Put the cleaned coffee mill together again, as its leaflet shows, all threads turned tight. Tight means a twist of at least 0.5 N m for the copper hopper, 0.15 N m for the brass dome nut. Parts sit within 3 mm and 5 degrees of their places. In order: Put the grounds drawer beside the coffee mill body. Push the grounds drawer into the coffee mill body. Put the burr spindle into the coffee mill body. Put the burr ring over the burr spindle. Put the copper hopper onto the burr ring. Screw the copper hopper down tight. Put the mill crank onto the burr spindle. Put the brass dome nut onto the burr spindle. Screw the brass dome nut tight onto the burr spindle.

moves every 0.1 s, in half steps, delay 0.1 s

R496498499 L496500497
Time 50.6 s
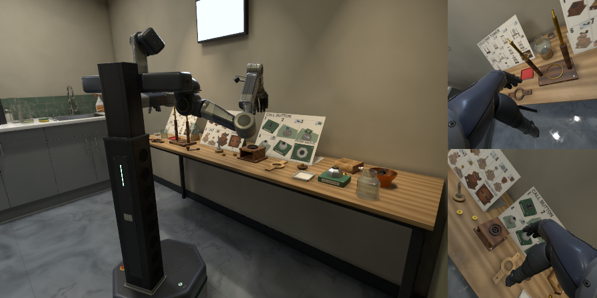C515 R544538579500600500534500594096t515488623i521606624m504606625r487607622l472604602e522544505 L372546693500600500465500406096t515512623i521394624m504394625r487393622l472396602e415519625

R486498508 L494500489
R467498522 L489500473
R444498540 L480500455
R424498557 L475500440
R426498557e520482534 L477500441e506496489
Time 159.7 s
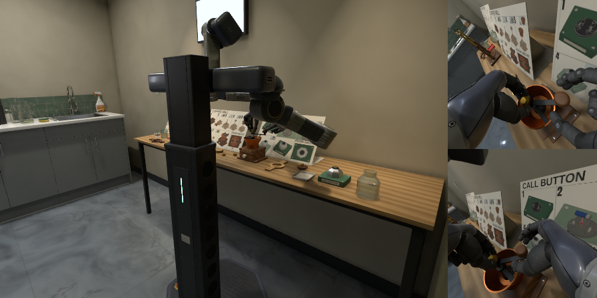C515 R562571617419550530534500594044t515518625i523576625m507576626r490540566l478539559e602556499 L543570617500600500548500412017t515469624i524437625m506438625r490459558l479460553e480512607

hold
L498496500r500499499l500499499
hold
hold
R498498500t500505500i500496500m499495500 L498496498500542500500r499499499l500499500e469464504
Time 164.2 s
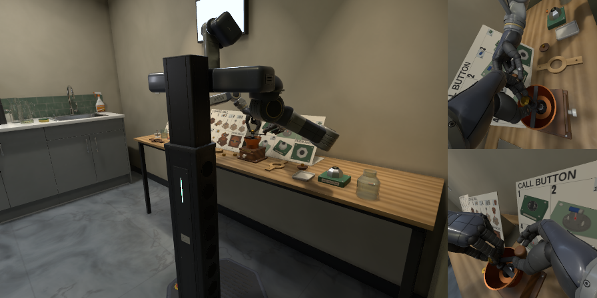C515 R562571618418550529534501594030t515524624i523570626m506569625r490540566l479539559e601557500 L542570617500600501408499539018t516470624i523436625m506437625r490459560l479461555e447534611

R497496483502510498500 L499498496498476500500t500503500i500497500m500497500l500500501
R497496451500534498500 L497496493502424500500t500503500i500497500m500497500
R486496442500536500500t500499500e525492433 L498494491502414498500m500497500e456476498
R481498450500532500500t500499500e503516450 L499498496500420498500t499502500r500500502l500500502e474470499
R479502459500530500500e483544460 L500502500500424500500m500498500e498500500
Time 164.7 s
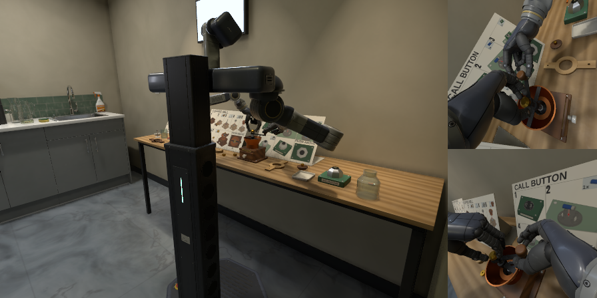C515 R560571609427551546553500585030t515524624i523570626m506569625r490540566l479539559e604557488 L542570617500600500401500488026t516474624i523433625m506433625r490460562l479461556e440531610

R473502462500532500500e459572470 L502500500500420500500r500500502e523538498
R467500461500536500500e437590480 L500500498500412500500r500500502l500500502e540534502
R460498462500540500500e420594493 L498498498500406500500i500499500r500500502
R452498464500542500500e409586509 L498498498500398500500r500500502
R444500471500546500500e407572529 L500498498500390500500t499496500i500504500m500504500l501500501
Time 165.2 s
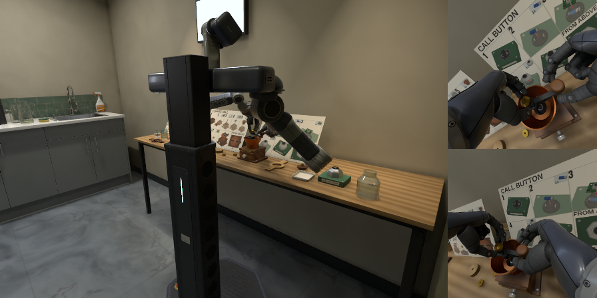C515 R551571600447550568579500561030t515524624i523570626m506569625r490540566l479539559e587580484 L542570617500600500443500418027t516474624i523432625m506432625r490460565l478461559e451534611

R438502482498548500500e415550553 L502500498500384502500i500504500
R455502489498534500500 L500500498502418502500t500496500m500504500e587472494
R504502501500496498500 L498500498502508502500t500499500i500504500m500504500
R545502511500464498500 L496500497500584502500t500499500i500499500m500501500
R559500519500454500500e585448459 L496500497500610502500t500493498i500502499m500502499r500500499l500500499
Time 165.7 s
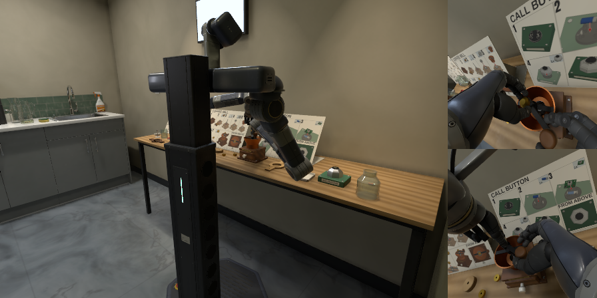C515 R548571599455550574585500552031t515524624i523570626m506569625r490540566l479539559e579585486 L543570617500600500466500406020t515472624i523437625m506437625r490460566l479461559e458531612

R556500527500454500500e600422478 L498498498500610500500t501487496i500503498m500503498r500500497l500500497
R549500534500456500500 L498498498500604500500t501487496i499505499m500505498
R540500536500460500500 L498498500498596498500i499506499m500506498r500500497l501500497
R534498537500464500500t500501500e570398526 L500496500498588498500r500500497l501499498
R527496538500468500500e544420537 L500496500500580498500i499507498l501499498
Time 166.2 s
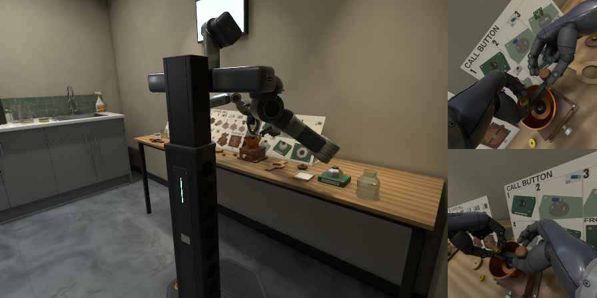C515 R558572607430550550558501581031t515524624i523570626m506569625r490540566l479539559e603561486 L542570617499600500404499472016t516469624i523437625m507438625r490460562l479461556e441536610

R525494541500470500500e514458545 L500496498500576498500r500500497l500500498
R518496546502468500500 L500496498500582500500t500494499i500503499m500502499r500500499l500500499
R509496551502464500500 L498498498500592500500t500499500i500499500m500499500r500500501l500500501
R501496539502470500500t500502500 L500498498500574498500t500501500i500498500m500498500
R498496498502500498500 L500498498500502498500t500502500i500497500m500497500e502498500
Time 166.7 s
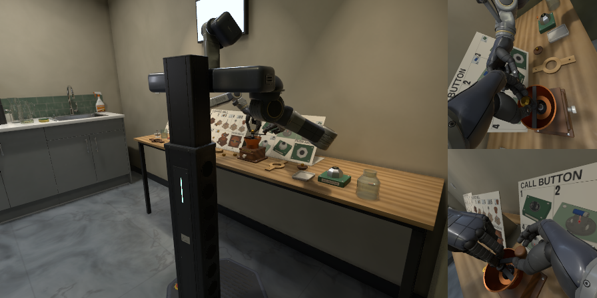C515 R561571619418550527532501595031t515524625i523570626m506569625r490540566l479539559e601557502 L543570617500600500410500544019t517471624i523435625m507437625r491460561l479460555e449539610

R498498457500530498500 L496498497500432500500t499502499e458492498
R491496441500536500500t499500500e529484430 L495496493502414500500m500498500
R481498448500532500500t500499500e512504447 L497496493502422500500t499501500m500498500r500500501l500501501
R479500459500530500500t500499500 L500500498500426500500t499502500i500499500m500498500r500500502l500500502e501518496
R474502465500530502500 L502502500498422500500t499502501l500500502
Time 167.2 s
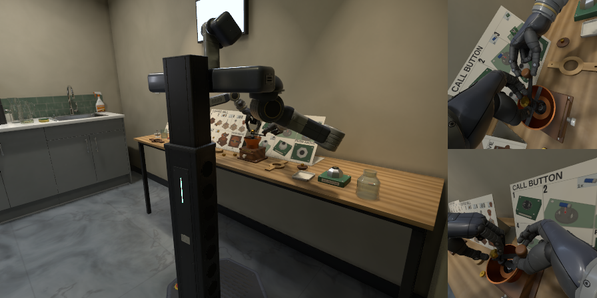C515 R559571608429551549557500582030t515525625i523570626m506569625r490540566l479539559e604558487 L542570617500600500402500479025t516473624i524433625m507433625r491460562l479461556e441538610

R470500464500532500500e437596478 L502500498498416500500r500500502l500500502e526506503
R464498463500536500500e415606488 L498498498500412500500m500499500r500500502l500500502
R456498463500542500500e398602503 L499498496502404500500
R447500468500544498500 L500498498502394500500t500496500i500502500m500502500r499500502l500500501
R441502477498548498500 L500500498500386500500t500495500i500504500m500504500
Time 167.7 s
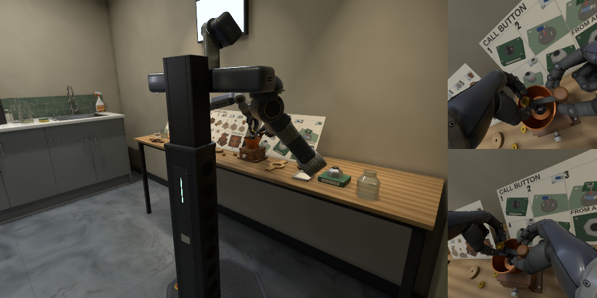C515 R549571599450550571582500557030t515525625i523570626m506569625r490540566l479539559e581584485 L543570617501600500453500412026t515474624i524433625m507432625r490460565l479460559e455536611

R439502487498546500500 L500500498500388502500t500495500e611472493
R457502492500530500500 L500500498500426502500t500495500i500504500m500504500e574464494
R482502497500512500500 L498498498502472502500t500499499i500499500m500499500
Lt500494498i500501500m500502499r500500499
Lt501489497i499503499m499504498r500500497l501500498
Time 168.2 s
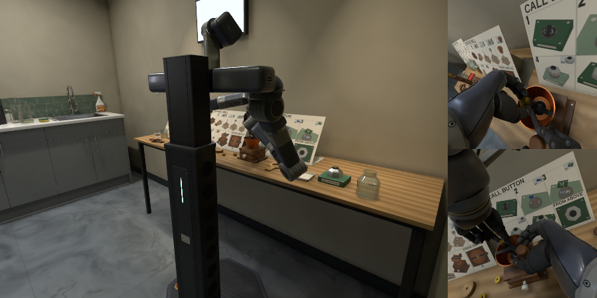C515 R542571598468550581593500537030t515525625i523570626m506569625r490540566l479539559e571588493 L543570617500600501506501400020t515470624i524436625m507435625r490460566l478461559e470532610

Lt501487496i499505498m499507497
Lr500500497l501500497
Lt501488497i500505499m500507498r500500497
R496500499 Ll501500498
Lr500500497l500500498
Li499504499l500500498
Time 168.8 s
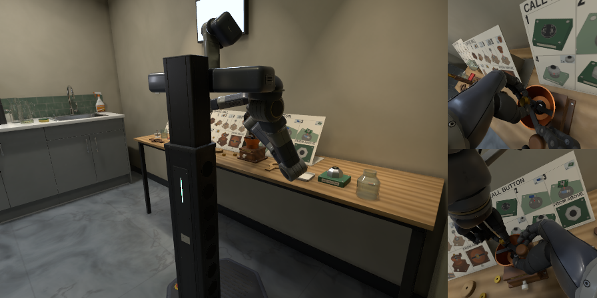C515 R542571598468550580593500537030t515525625i523570626m506569625r490540566l479539559e571588493 L543570617500600500506500400016t515468624i524438625m506436625r490460561l479460555e470532610

R498500498 Lr500499497l500500498
hold
R512500500500490500500 L500498498500522500500r500499498l500499498
R538500505500472500500e536490460 L500500500498568500500
R557498513500458500500e566472451 L498500500498602500500e398504511
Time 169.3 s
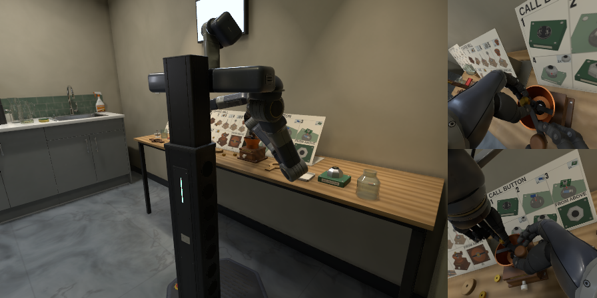C515 R545571598460550577589500546031t515524625i523570626m506569625r490540566l479539559e574588489 L543570617500600499483499401016t516468624i523438625m506437625r490460558l478460552e464532611

R561498520500454500500e587450461 L496498497500612500500t499488496r500499499l500499499
R556498527502454500500e597430480 L498500500500608498500e405506494
R547498533502458500500e596414498 L498498500500600498500
R540498536500462500500e587402512 L498498500500594498500r500499499
R535498539500464500500e568406527 L500498500498590498500
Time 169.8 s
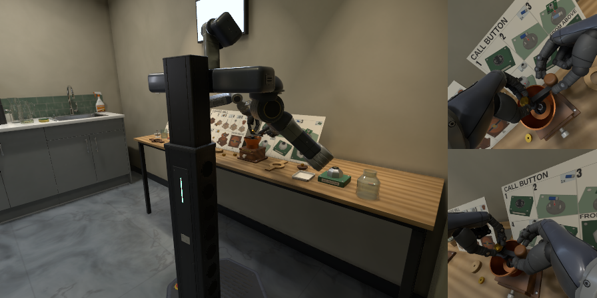C515 R557572606433550554563501577031t515524625i523570626m506569625r490540566l479539559e598568485 L543570617499600500409499458016t516468624i523438625m506437625r490459557l478459551e442534610

R529496542500466500500e539432540 L500498500498586498500
R522496545500466500500e508468552 L500498500500584498500t498490497i499503499m500505498r500499500
R515496552502464500500t499502499 L500498500500590498500t499496499i500501499m500502499
R506496554502460500500 L500498500498598500500t500501500i500499500m500499500r500501500
R499496528502478500500 L502498500498550498500t500502500i500498500m500498500r500501500
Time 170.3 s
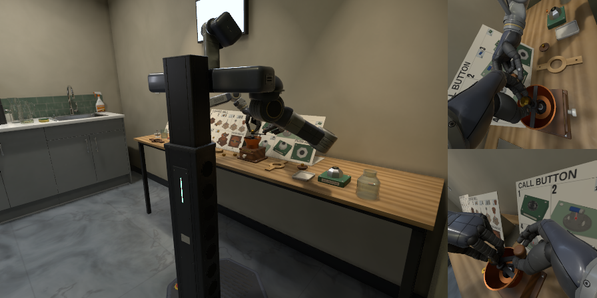C515 R562572618418550528533501594030t514524624i523570626m506569625r490540566l479539559e600559501 L542570617499600500408499540018t517469624i524437625m506436625r490458556l478459551e448538610

R497496485502510498500 L502498498500468498500t499503500i500497500m500497500
R496496455500530498500t501500500 L497498493500416500500t499502500i500497500m500497500e452490497
R490494445500534500500 L496494489500406500500
R485498450500532500500e518490446 L499496494500410500500t500501500e482486501
R481502460500530500500t500499501e500516459 L502500498498410500500t500502500m500499500r500502503l501501504
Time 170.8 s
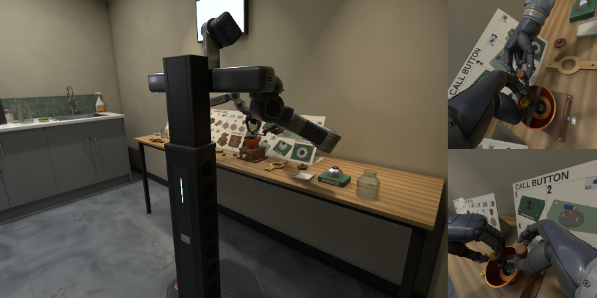C515 R560571610426551545552500585029t515525624i523570626m506569625r490540566l479539559e604558489 L542570617500600501402500481025t516473624i524433625m506433625r490458556l478459551e441536610

R476502465500528500500e473554469 L502502500498410500500i500499500r500501506l500501503
R472500464500530500500e452578477 L500500500500408500500t499502500l501502506
R466498463500534500500e431588487 L500498498502400500500r500500503
R460498464500538500500e419586499 L501498496502392500500r500500502l501501504
R455500471500540500500e416574513 L500498498500386500500r500500502l500500502
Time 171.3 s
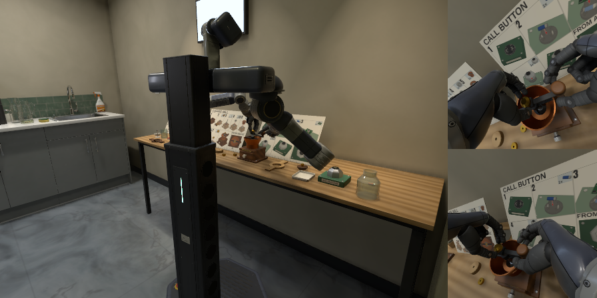C515 R553571601443550565576500566030t515524625i523570626m506569625r490540566l479539559e589578483 L543570617500600500455500411027t515475624i524432625m506432625r490460563l479461558e454529612

R452502477500540500500e419558528 L500500498500384502500t500496500i500503500m500503500r500500504l500500502e618486488
R446502484498540500500e429540543 L500500498500382502500t500495500m500504500e616450481
R451502491498536500500e446522551 L498500498500398502500i500503500m500504500e594420477
R488502498500508498500e488504512 L498496500502480502500t500496500i500504500m500504500e520434494
R529502506500476498500 L498496500500566500500t500501500m500504500
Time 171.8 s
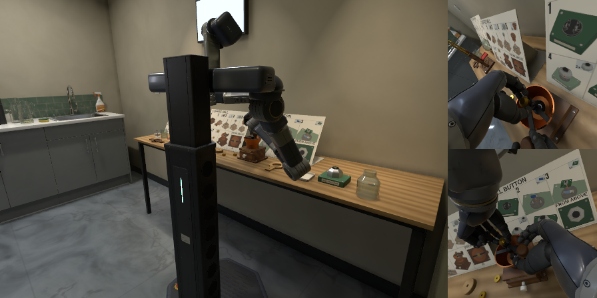C515 R544571598464550579591500542030t515524625i523570626m506569625r490540566l479539559e575587491 L543571617500600500532500405020t515471624i524436625m506436625r490460566l479461560e476517609

R550500514500460500500 L496498497498608500500t500499500i500499500m500501500e401486520
R552500518500458500500 L496498497500616500500t500494498i499500500m500502499r500500499l500500499
R548498523500460500500 L496500497500614500500t501487496i499502499m500503498r500500497l500500497e387506507
R543498529500462500500 L498500498500608500500t501485496i499505499m500505498l501500497
R537498531500466500500t500501499 L500496500500598498500t500487496i500506498m500505498r500500497
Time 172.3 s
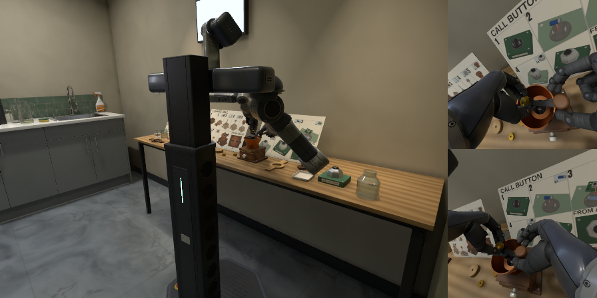C515 R555572603438550560570500572031t515523625i523570626m506569625r490540566l479539559e594573484 L542571617499600500436499423016t516468624i523436625m506437625r491460564l479461557e448516612

R531498532500470500500e541450510 L500496500498588498500m500506498r500500497l501499497e442528495
R525498531500472500500e550416528 L500496500498582498500
R520496534500474500500e544418535 L500496498500580498500r499500497
R522496537500474498500t500501500e510466543 L500496498500580498500r499500497l500500498
R513496537502472500500e484508550 L500496498500582498500t499491498i499504499m500504499r500500498
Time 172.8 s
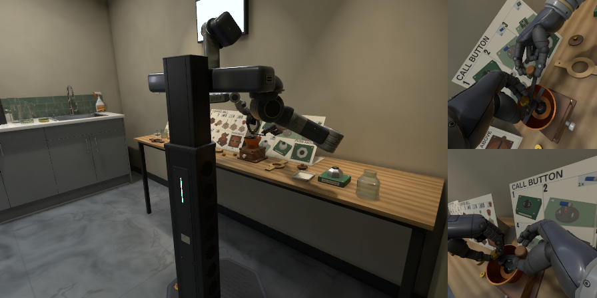C515 R561571612424550541548501588031t515524624i523570626m506569625r490540566l479539559e604557491 L542571617500600500400500491016t516468624i524437625m506438625r490460560l479460554e439525611

R507498538502470500500 L502496498500590500500t500497500i500501500m500501500r500500501l501500500e549566501
R500498541502468500500t500502500 L500496498500594500500t500501500i500499500m500499500l500500501
R499498518502484498500 L500500498500548500500t500501500i500498500m500498500r500500502
R497498481500512498500 L499500496500470500500t499502500i500497500m500496500l500500501
R498498455500530498500 L497498493500420502500t499501499e456484498
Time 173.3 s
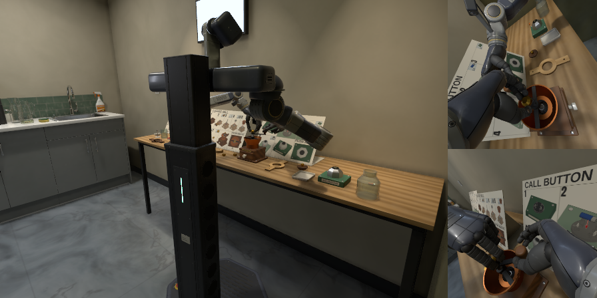C515 R562572618419550530535501594029t515525624i523570626m506569625r490540566l479539559e601558499 L543571618500600500406500533021t516472624i524435625m506436625r490460561l479460555e445534611

R491496451500532500500t500499500 L496496491500412502500t500501499
R488498457500528500500 L499498496502418500500e473450501
R485500463500526500500 L500500500500420500500m500499500r500500501l501500501
R480502464500526502500 L500500500500418500500t500501501i500499500r500500502l500500502e511450504
R476500465500528502500 L500500498500416500500t499502501m500499500r500500503l500501502
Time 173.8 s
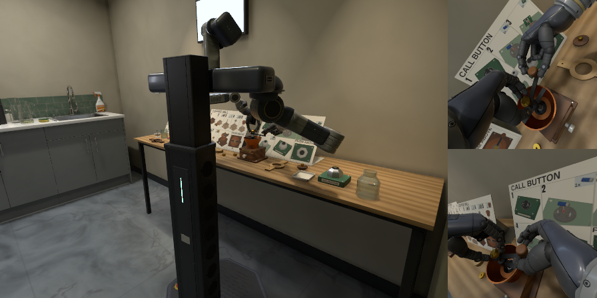C515 R559572607430550551559500581030t515524624i523570626m506569625r490540566l479539559e603561486 L543571617499600500410499456025t516473624i524433625m506433625r490460562l479460556e440522611

R472498466500530500500e446578484 L501498496500410500500m500499500l500501502e556466506
R466498467500534498500e434580494 L501498496500402500500i500499500r500500502l500500502
R459500468500536498500e424578504 L500498498500394500500l500500502
R454500473500538500500e417570519 L500500500500386500500r500500501
R449502478498540500500e420554534 L500500500500384502500t500494500i500504500m500505500r500500501e619498486
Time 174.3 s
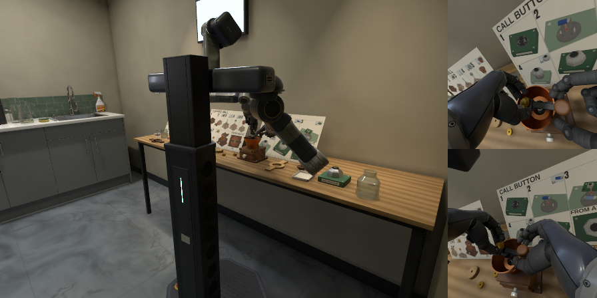C515 R550571599450550571581500558030t515524624i523570626m506569625r490540566l479539559e584582485 L543570617501600500482500402028t515475625i524432625m506432625r490460565l479461559e461516612

R444502485498542500500e431536552 L499500496500384502500e617474473
R459502492500528500500 L499500496500418502500m500505500e583438469
R502502500500496500500 L498496498502508502500t500500499i500504500m500504500e500440490
R539500507498470498500 L496498497500584502500t500496499i499501500m500502499
R550500514500460498500 L496500497498612502500t501490497i499502499m500504498r500499498l500500498
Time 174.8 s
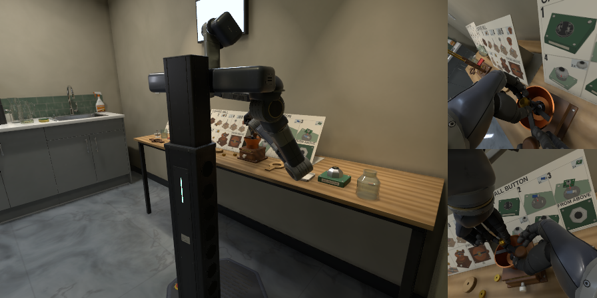C515 R547571599457550575587500550031t515524624i523570626m506569625r490540566l479539559e579585487 L543571617500600500508500400019t515471624i524438625m506437626r491460566l479461559e470506609

R549500521500460500500 L498498498498614500500t501484495i499504498m500505497r500500497l501500497
R546500527500462500500e588428488 L498498500500610498500t500485496e391514508
R541498528500464500500 L498498500500604498500i499505499m500506498r500500497l501499497
R533498529500468500500 L500496500500592498500t499487496r500500497
R527498530500472500500t499501500 L500496500498582498500l500500498e447532498
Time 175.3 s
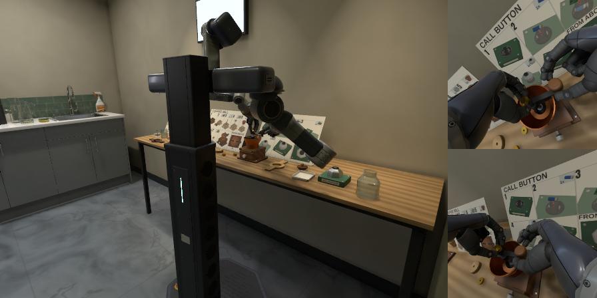C515 R557571605434550556565500576031t515524624i523570626m506569625r490540566l479539559e599567484 L543571617499600500421499438016t516468624i523437625m506437625r491460561l479460555e444511611

R523498531500474500500e543422529 L500496500498578498500r499500497l500500498
R520496534500474500500t499502500e522448535 L500496500498578498500
R516496536500474500500t500502500e498484540 L502496500498578498500
R511496537502474500500e483512548 L502496500500580498500t499491497i500504499m500504498r500499499l500500499e522584504
R505498538502470500500 L502496500500586500500t500497499i500501499m500501499r501500500e546588505
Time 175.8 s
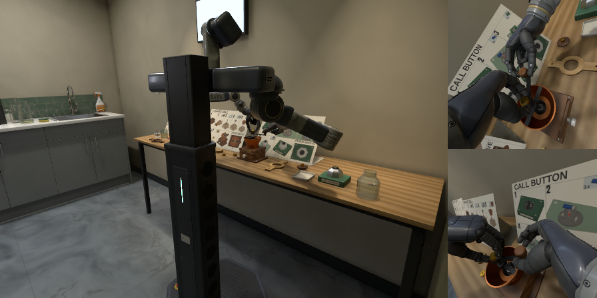C515 R561571614422550538544501590030t514524624i523570626m506569625r490540566l479539559e604557494 L543571617500600501400500507016t516469624i524437625m506438625r490460559l479460553e440524611

R500500541500468500500 L500496500498594500500t500501500i500499500m500499500r500500501l500500501
R498498520500484500500 L500496498498548500500t500502500i500498500m500497500
R497498481502512498500 L501498496498470500500t499503500i500497500m500496500
R496496455502528498500t501500500 L497498493500420500500t499502500i500497500m500496500e454480495
R491496449500530500500 L498496491500412500500
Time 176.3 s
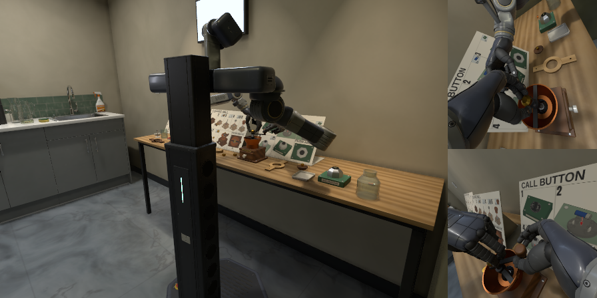C515 R562571615421550535541500591029t515525624i523570626m506569625r490540566l479539559e603557495 L543571618499600500401499517024t516472624i524434625m506433625r490460560l478460554e442530611

R488498457500528500500t500499500 L499496494500416500500t500501500m500498500r500500501l501500501e478452500
R485502463500526500500 L502500498498420500500t499501500r500500503l500500502
R480502466500526502500 L502500500498420498500t499502500r500500504l500500503
R476500467500528502500 L500500498500418498500i500499500r500500504l500500503e530456504
R474498467500530500500e436594482 L499498496500414500500r500500502
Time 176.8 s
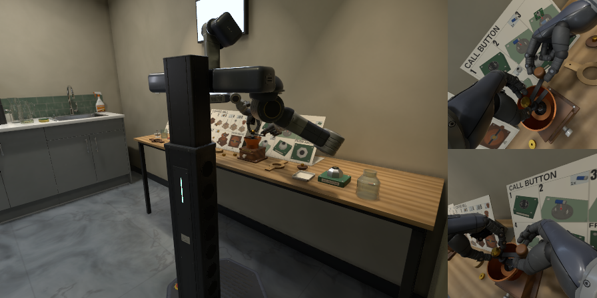C515 R558572606432550554563501578030t515524624i523570626m506569625r490540566l479539559e601564485 L543571617500600500418500443027t515474624i524433625m506432625r490460563l478460557e442518611

R468498465500532498500 L500496498500406500500r500500502l500500502
R463500469500534500500 L500498498500400500500
R456500473498538500500 L500500500500392502500e613492495
R449502478498540500500 L500500500500384502500t500495500i500504500m500504500r500500501l501501501
R444502483498540498500 L500500498500382502500e621494476
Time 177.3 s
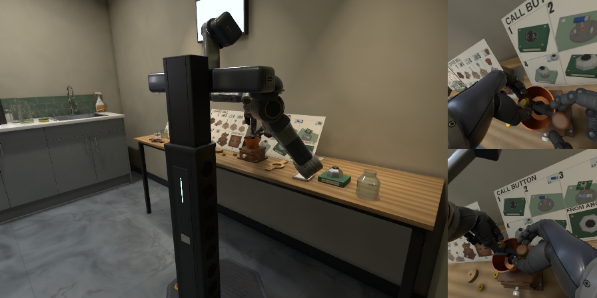C515 R548571599454550574585500553030t515524624i523570626m506569625r490540566l479539559e579585486 L543570617501600500500500400027t515474624i524432625m506432625r490460566l478460559e467514611

R447502490500536498500 L499502494500394502500m500504500e604466467
R467502494500522500500 L499498496500436502500t500501500i500504500m500504500e562466475
L498496498500478502500t500501500i500501500m500501500
Lt500494499m500502499r500499499
L498500498500500500500t501488497i499502499m500504498r500500497l500500498
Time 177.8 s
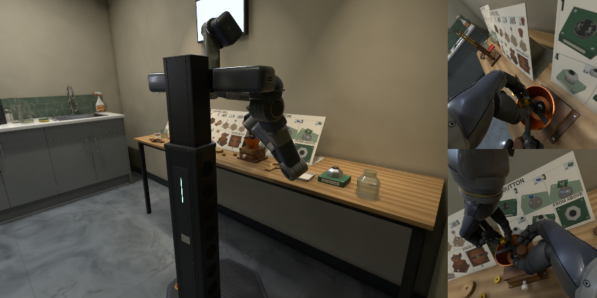C515 R542571598468550581593500537030t515524624i523570626m506569625r490540566l479539559e572588493 L543570617500600500548500412020t515472624i524437625m506436625r490460566l479461559e480509606

Lt501485496i499504499m500506498
R498498500 L498498498t501488496m500507497r500500497l501500497
L498498498i500505499m499509497r500500497
Lt500493498i500502499m499507497r500500497l501499497
R504500499500496500500 L498498498500510500500r500500497
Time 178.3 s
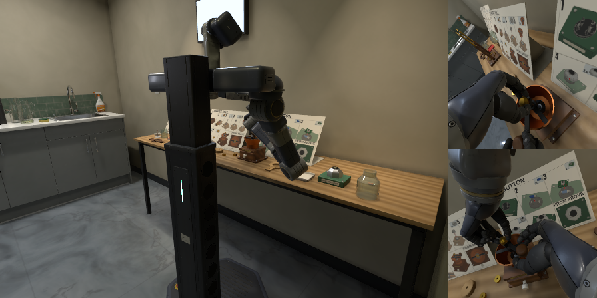C515 R542571598468550580593500537030t515524624i523570626m506569625r490540566l479539559e572588493 L543571617500600500548500412015t516468624i524439624m506436625r490460561l479461556e480509606

R524500502500482500500 L496500497500554500500r500500497l500500498e457488512
R544500506500468500500e547484454 L496500497500596500500m500506498r500499497l500500498
R553498512500460500500e569466456 L494500497500612500500
R552498518500460500500t500501500e581450469 L496500497498616500500t498490497i499502500m500506498l500499498
R546498525502462500500e587434484 L496500497498614500500t497489497i499503500m500507498r499499498
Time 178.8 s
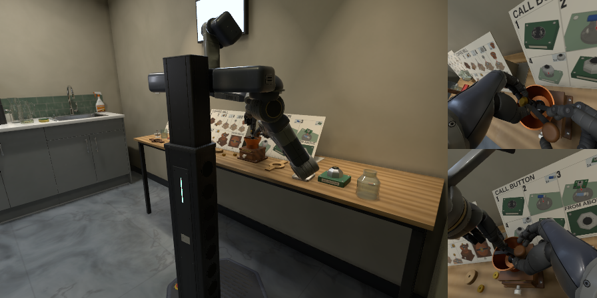C515 R551571600447550568579500562031t515523625i523570626m506569625r490540566l479539559e585581484 L543571617499600499470499405015t517468624i523439624m506437625r490459558l479460553e459506610

R543498531500462500500e586420498 L496500499500608498500t497489497e398508501
R535496529500466500500e576414508 L496498499500596498500i500504499r500499499l500499499e421510497
R527496528502472500500t500502500e562416518 L496498501500584498500t497489497r500498499
R523498529500476500500e544430525 L498498502498576498500
R518496532500476500500e522454533 L498498502498574498500
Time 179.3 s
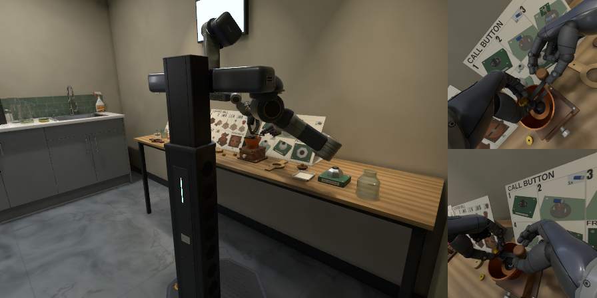C515 R559572608429550549557501582031t515524625i523570626m506569625r490540566l479539559e603561487 L542571616499600500408499461015t517468624i524439625m506436625r490457556l478459551e440511610

R514496535500474500500t500502499e503480539 L500498502500576498500
R510498534500474500500e487504546 L500498502500576498500t497490497e511596506
R507498538502472500500t501501499 L500498502500584500500t498495499i500501500m500503499e538610505
R502500543502468500500 L499500504498594500500t500500499i500499500m500499500
R499498528502478498500 L502500502498564498500t500501500i500498500m500498500
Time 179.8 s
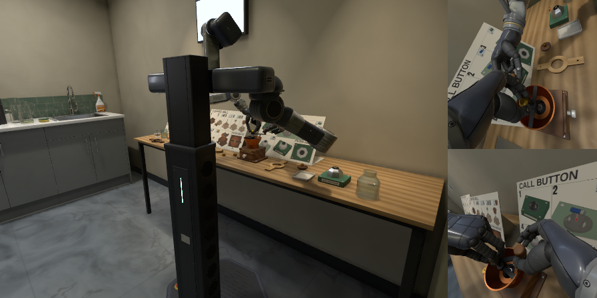C515 R562571618418550529534501594030t515525624i523570626m506569625r490540566l479539559e600559501 L542571617499600500407499536017t517469624i524438625m506436625r490457556l478459551e445531611

R498498489500506498500t500501500 L500498498500488500500t500503500i500498500m500496500
R498496459500526500500 L499496496500428500500t499503500i500497500m500496500e454474497
R493496450502532500500t500500501 L497496493500412500500
R488498455500530500500 L499498494500416500500
R485500463500526500500e507496461 L502500498500418498500t499501500i500498500r500501504l500500502
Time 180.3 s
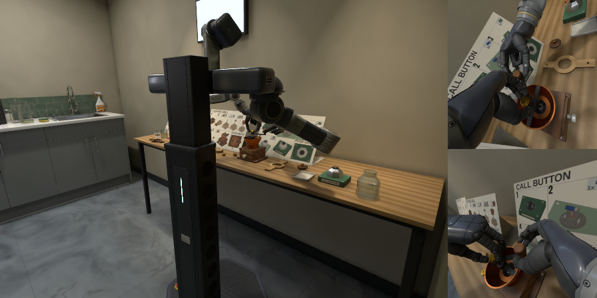C515 R561571611425550543550500587030t515525625i523570626m506569625r490540566l479539559e604559490 L542571617499600500401499488025t517473624i524434625m506432625r490457556l478459551e439525611

R480502466500526500500e490522468 L500500500500420498500t499501500l500501503
R476500465500526500500 L500498498498420500500i500498500r500502507l501502506
R474498467500528500500 L501498496498416500500t499501500m501500500
R469498468500532500500 L501498496500408500500r500499503l500500503
R465500469500534500500 L500500498500400500500r500500502l500500502
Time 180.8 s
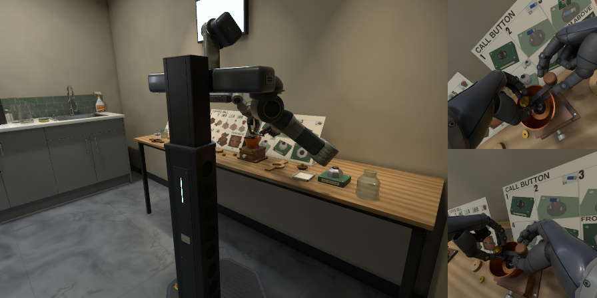C515 R555571603439550562571500571030t515525625i523570626m506569625r490540566l479539559e594574483 L543571617500600499438500421027t515474624i524432625m506432625r490459563l479461557e448514612

R457502471498536500500e422566512 L500500500500392500500r500500502l500500502e609488496
R450502476498540500500e424554526 L500498500500386502500t500497500i500502500m500503500r500501503
R446500484500540500500e429540543 L500498498500382502500t500495500i500504500m500505500e620498480
R449500488500536498500e443524552 L499502496500392502500e606474469
R484502497498510498500e484506517 L499500496502470502500t500496500i500504500m500505500e536458482
